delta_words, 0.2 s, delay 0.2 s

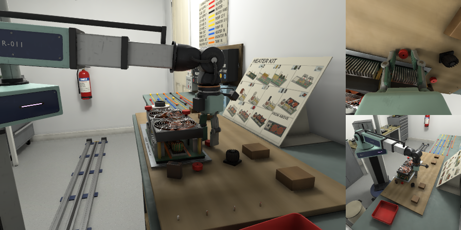R 99 237 660, 0 100 0, 51 0 -86, 38. Base. Camera 276, -1 24 97, 100 3 0

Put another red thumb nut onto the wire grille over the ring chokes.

R down 2 close 24 B500500500
